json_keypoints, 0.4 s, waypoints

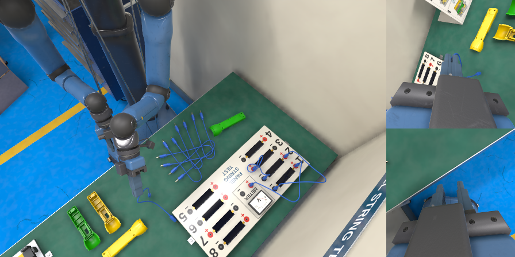R 364 -37 42, 48 11 -87, 24 -97 0, 27. L 610 88 228, 77 4 -64, -48 -61 -63, 2. Base. Camera 784 252 1011, -43 5 -90, 12 99 -1
{"right": {"points": [306.3, -50.1, 146.6, 358.5, -13.6, 42.2, 369.7, -59.5, 42.5]}, "left": {"points": [517.4, 82.4, 304.5, 604.6, 80.9, 221.3, 615.2, 94.2, 234.9]}, "base": [0.0, 0.0, 0.000]}

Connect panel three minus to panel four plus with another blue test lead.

{"right": {"points": [306.1, -49.9, 146.7, 358.3, -13.4, 42.3, 369.5, -59.3, 42.5]}, "left": {"points": [467.2, 20.6, 216.7, 532.6, -7.7, 119.6, 544.9, 7.4, 125.6]}, "base": [0.2, 0.0, 0.000]}
